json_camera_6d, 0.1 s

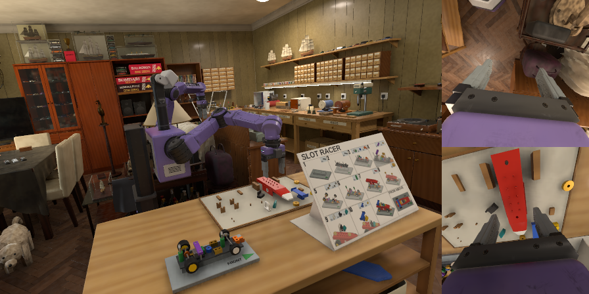R 234 113 1063, 9 97 24, 92 -17 35, 72. L -137 -233 1830, 9 97 24, -39 -19 90, 94. Base. Camera 492, -9 -97 -24
{"right": {"position": [0.234, 0.113, 1.063], "rotation": [-0.376, -0.192, 0.906, 0.922, -0.172, 0.346], "gripper": 0.072}, "left": {"position": [-0.137, -0.233, 1.830], "rotation": [-0.915, 0.177, -0.363, -0.394, -0.188, 0.900], "gripper": 0.094}, "base": [0.000, 0.000, 0.000]}

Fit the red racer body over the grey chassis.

{"right": {"position": [0.237, 0.118, 1.068], "rotation": [-0.374, -0.193, 0.907, 0.923, -0.175, 0.344], "gripper": 0.072}, "left": {"position": [-0.136, -0.233, 1.830], "rotation": [-0.915, 0.177, -0.363, -0.394, -0.188, 0.900], "gripper": 0.094}, "base": [0.000, 0.000, 0.000]}
